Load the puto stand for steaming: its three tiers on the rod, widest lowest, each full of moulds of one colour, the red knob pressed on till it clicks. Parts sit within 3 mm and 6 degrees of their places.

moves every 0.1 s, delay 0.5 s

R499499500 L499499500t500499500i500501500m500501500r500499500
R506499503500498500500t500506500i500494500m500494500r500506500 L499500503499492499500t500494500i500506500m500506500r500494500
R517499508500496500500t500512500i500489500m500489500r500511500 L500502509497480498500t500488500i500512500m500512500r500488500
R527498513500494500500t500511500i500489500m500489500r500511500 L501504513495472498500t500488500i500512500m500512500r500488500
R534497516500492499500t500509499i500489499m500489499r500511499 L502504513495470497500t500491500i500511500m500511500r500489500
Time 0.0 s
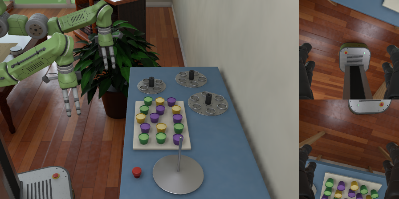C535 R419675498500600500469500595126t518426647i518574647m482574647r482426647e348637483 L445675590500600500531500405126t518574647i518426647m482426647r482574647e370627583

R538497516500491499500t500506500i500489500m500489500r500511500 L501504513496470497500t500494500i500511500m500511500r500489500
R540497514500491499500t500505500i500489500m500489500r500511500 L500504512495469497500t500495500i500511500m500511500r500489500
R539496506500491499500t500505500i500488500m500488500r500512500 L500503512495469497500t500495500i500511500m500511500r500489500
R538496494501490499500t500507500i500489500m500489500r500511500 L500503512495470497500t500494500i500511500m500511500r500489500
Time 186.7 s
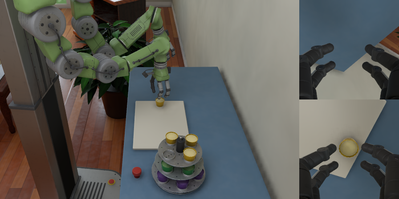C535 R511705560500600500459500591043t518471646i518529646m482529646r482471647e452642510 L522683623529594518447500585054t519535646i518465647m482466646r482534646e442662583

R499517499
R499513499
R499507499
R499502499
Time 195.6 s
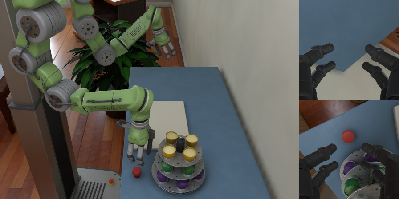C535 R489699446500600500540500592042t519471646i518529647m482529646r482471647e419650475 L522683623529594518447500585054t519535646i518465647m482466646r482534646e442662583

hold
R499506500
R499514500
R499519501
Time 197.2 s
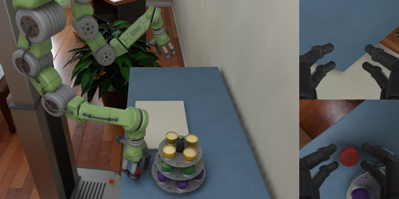C535 R486719447500600500553500585042t519471646i518529647m482529646r482471647e415656477 L522683623529594518447500585054t519535646i518465647m482466646r482534646e442662583

Rt500504500i500495500m500496500r500505500
Rt500504500i500495500m500496500r500505500
Rt500504500i500495500m500496500r500505500
Rt500504500i500495500m500496500r500505500
Rt500504500i500495500m500496500r500505500
Rt500504500i500495500m500496500r500505500
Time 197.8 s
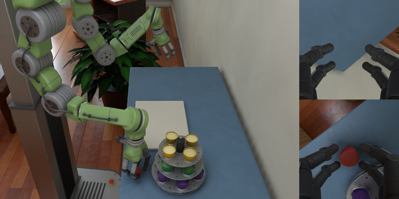C535 R486719447500600500553500585034t519475646i518525647m482525646r482475647e415657477 L522683623529594518447500585054t519535646i518465647m482466646r482534646e442662583

Rt500504500i500495500m500496500r500505500
Rt500504500i500495500m500496500r500505500
Rt500504500i500501500m500496500r500500499
Rt499500500i500498499m500499500r500502499
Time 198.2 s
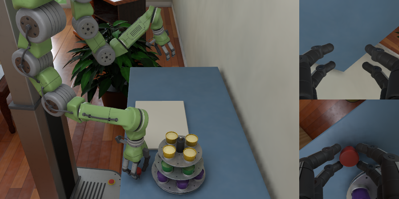C535 R486719447500600500553500585024t519480646i518519647m482521646r482481647e415657477 L522683623529594518447500585054t519535646i518465647m482466646r482534646e442662583

Rt500506497i500488495m500490496r500512495
Rt500512494i500477490m500481491r500522490
Rt500517492i500473487m500475488r500527487
R500494500
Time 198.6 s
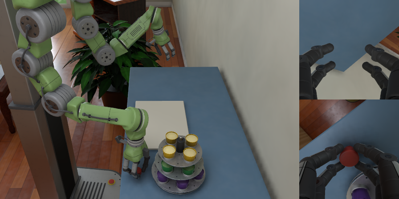C535 R486719447500600500553500585015t519484646i518515647m482517646r482485647e415656477 L522683623529594518447500585054t519535646i518465647m482466646r482534646e442662583

R500485500i500476488m500479490
R500473500e502490499 Le500501500
R501461499500499500500
R505455500m500479490
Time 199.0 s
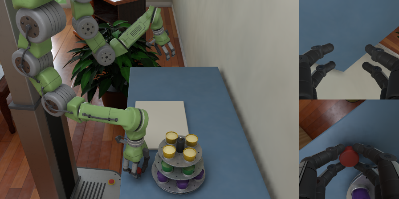C535 R486719447500600500553500585011t519486645i518513646m482514646r482486646e415657477 L522683623529594518447500585054t519535646i518465647m482466646r482534646e442662583

R513454501501498500500
R521455501
R525457500500498501500
R527458501
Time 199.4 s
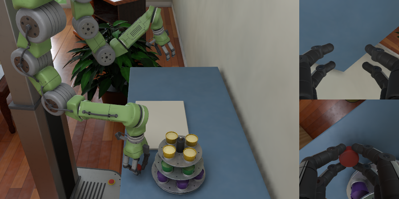C535 R486710447500600500553500585008t519488645i518512646m482513645r482487646e416653477 L522683623529594518447500585054t519535646i518465647m482466646r482534646e442662583

R527458501500499500500e528468492 Le500501500
R529460502500498500500e529466492 Le500502500
R534463502
R538472502500499499500
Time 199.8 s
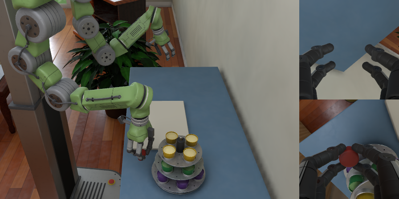C535 R492693448500600501551499586008t519488645i518512646m482513645r482487646e422648474 L521683623529594518447500585054t519535646i518465647m482466646r482534646e442662583

R541482502500498499500e538479493 Le501501500
R538490502e533480495
R528496501e525488496
R516499500e515497498
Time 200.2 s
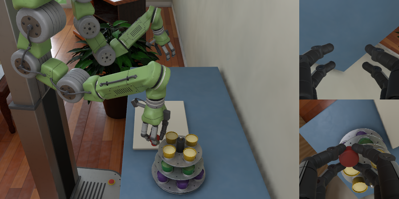C535 R504675448499600500549500587008t519488645i518512646m482513645r482487646e435635471 L522683623529594518448500585054t519535646i518465647m482466646r482534646e442662583

Re505500499
hold
hold
hold
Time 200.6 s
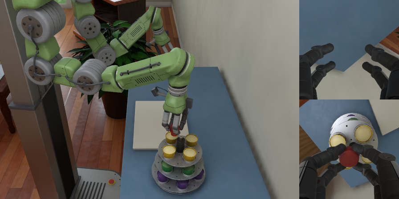C535 R524666449499600500547500588008t519488645i518512646m482513645r482487646e453624467 L522683623529594518448500585054t519535646i518465647m482466646r482534646e442662583

hold
R500500500
R500501500
hold
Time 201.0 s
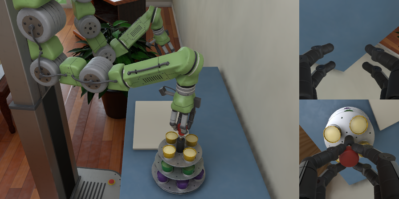C535 R526666449500600500547500588008t519488645i518512646m482513645r482487646e454624467 L521683623529594518447500585054t519535646i518465647m482466646r482534646e442662583

hold
hold
R498504500
R497510501
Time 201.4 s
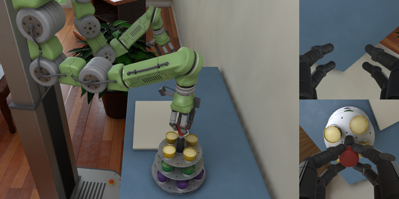C535 R526666449500600500547500588008t519488645i518512646m482513645r482487646e454624467 L522683623529594518447500585054t519535646i518465647m482466646r482534646e442662583

R498511501
R499510500
R499510499
R498509500
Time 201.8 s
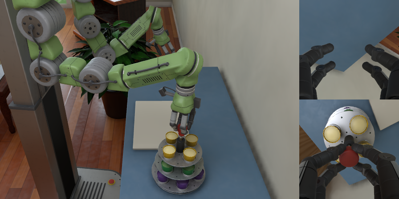C535 R526666449500600500547500588008t519488645i518512646m482513645r482487646e454624467 L522683623529594518447500585054t519535646i518465647m482466646r482534646e442662583

R499505500
hold
hold
hold
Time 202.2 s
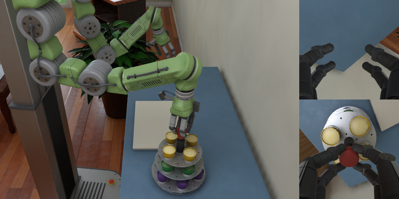C535 R526671449500600500547500588008t519488645i518512646m482513645r482487646e453628468 L522683623529594518447500585054t519535646i518465647m482466646r482534646e442662583

R498507500
R498512500
R498517500
R498520500
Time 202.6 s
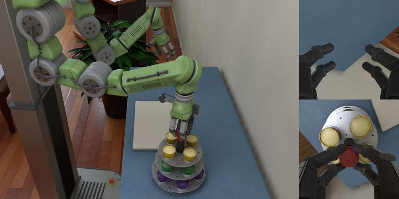C535 R526673449500600500547500588008t519488645i518512646m482513645r482487646e453629468 L521683623529594518447500585054t519535646i518465647m482466646r482534646e442662583

R499520500
R499519500
R499513500
R499507499
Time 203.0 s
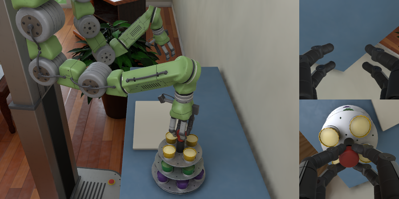C535 R526674449501600499547500588007t519488645i518512645m482512645r482487645e453630468 L521683623529594518447500585054t519535646i518465647m482466646r482534646e442662583

R499501500
R498497500
R498496500
hold
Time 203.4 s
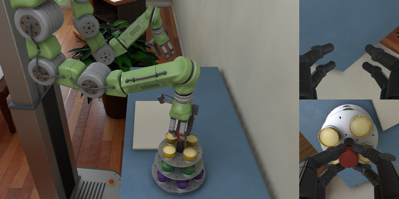C535 R526674449502600499547500588007t519488644i518511645m482512644r482487645e454630468 L521683623530594518447500585054t519535646i518465647m482466646r482534646e442662583

hold
hold
Rt499510495i500481491m500483492r500519491
Rt500504499i500493498m500494498r500507498
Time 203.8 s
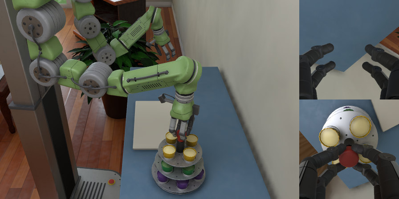C535 R526673449500600500547500588008t519488645i518512645m482512645r482487646e453629468 L522684623529594518448500585054t519535646i518465647m482466646r482534646e443663583

Rt500499500i500501500m500501500r500499500
Rt500499500i500501500m500501500r500499500
Rt500498499i500501499m500502499r500499499
Rt500498499i500502499m500502499r500498499
Rt500494500i500507500m500506500r500494500
Rt499487501i500515500m500514501r500487500
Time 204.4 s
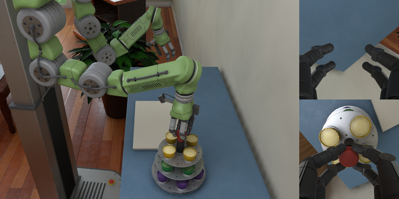C535 R526673449500600500547500588009t519487645i518513646m482513645r482486646e453629468 L522683623529594518447500585054t519535646i518465647m482466646r482534646e442662583

Rt499483501i500520500m500518501r500480500
Rt499486501i500515500m500514501r500485500
Ri500508501r500492501
hold
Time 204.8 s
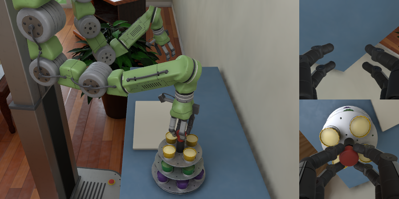C535 R526672449500600500547500588014t519485645i518515646m482516645r482484646e453629468 L522683623529594518447500585054t519535646i518465647m482466646r482534646e442662583

R499498500
R499490500r500501500
R498483502500502500500
R496479513500505500500
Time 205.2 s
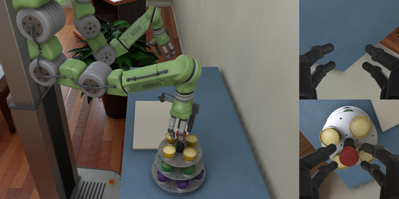C535 R526672449500600500547500588050t518468646i518534646m482533646r482466646e453629468 L522683623529594518447500585054t519535646i518465647m482466646r482534646e442662583

R493480526500508500500
R491489538501510500500
R490498546501511500500
R489503548500510501500
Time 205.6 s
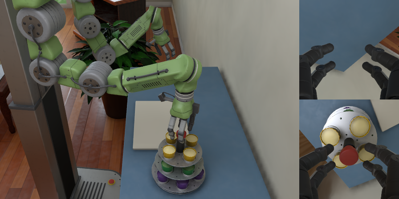C535 R526671449500600500547500588053t518466646i518535647m482534646r482465647e453628468 L522683623529594518447500585054t519535646i518465647m482466646r482534646e442662583

R489504548500510501500e491504516
R489504548501510500500e492503515
R489504548501510500500e492504514
R489504546501510500500e495503514
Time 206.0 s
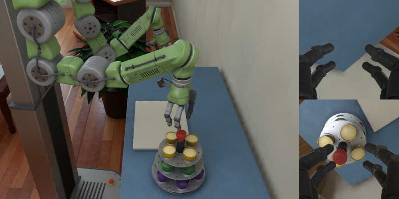C535 R523664462500600500558500581053t518466646i518535647m482534646r482466647e450626473 L522683623529594518447500585054t519535646i518465647m482466646r482534646e442662583

R490503544501510500500e496502513
R492502535501508500500e498501510
R494502524501505500500e499500507
R496501511e500500503
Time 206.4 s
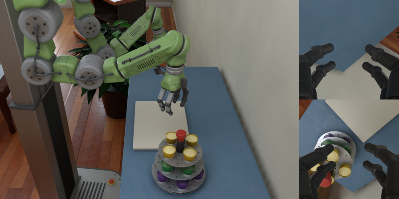C535 R519665484500600500570500572053t518466646i518535647m482534646r482466647e446628480 L522684623529594518447500585054t519535646i518465647m482466646r482534646e442662583

hold
hold
hold
R499499499500500500500
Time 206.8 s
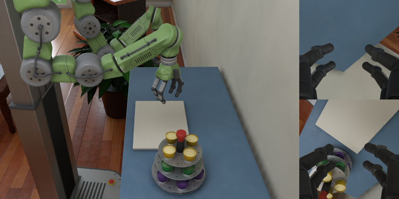C535 R516667501500600500579500562053t518466646i518535647m482534646r482466647e444628485 L522683623529594518447500585054t519535646i518465647m482466646r482534646e442662583

hold
hold
hold
hold
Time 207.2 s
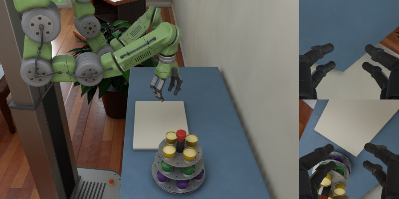C535 R515667503500600500579500561053t518466646i518535647m482534646r482466647e444629485 L522683623529594518447500585054t519535646i518465647m482466646r482534646e442662583

hold
hold
R498500500
hold
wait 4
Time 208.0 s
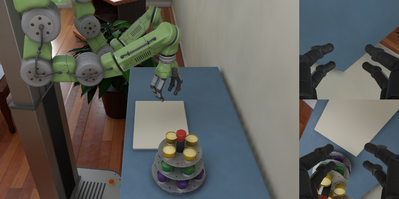C535 R515667503500600500579500561053t518466646i518535647m482534646r482466647e444628485 L522683623529594518447500585054t519535646i518465647m482466646r482534646e442662583

hold
R499499499
hold
hold
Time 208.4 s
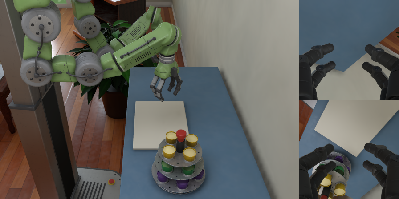C535 R515667503500600500579500561053t518466646i518535647m482534646r482466647e444629485 L522683623529594518447500585054t519535646i518465647m482466646r482534646e442662583

done
